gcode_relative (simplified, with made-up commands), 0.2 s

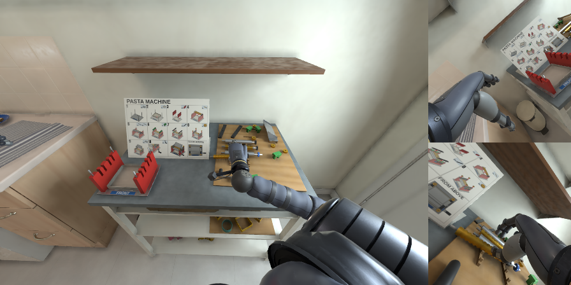R 492 -397 72, 53 -46 -71, 64 -34 69, 29, tips 15 25 124, 23 69 125, 6 69 125, -10 40 66, -21 39 59. L 693 321 254, 24 -29 -93, -59 72 -38, 96, tips 15 12 123, 21 -106 124, 4 -106 125, -13 -107 122, -28 -104 102. Base. Head -33 39. Camera 121 -47 538, 65 -43 -63, -55 -84 0

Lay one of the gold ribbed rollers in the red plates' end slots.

T1 G91 G1 X-8.3 Y-7.3 Z-12.5 A-1.4 B-1.6 C-2.0 S28.9
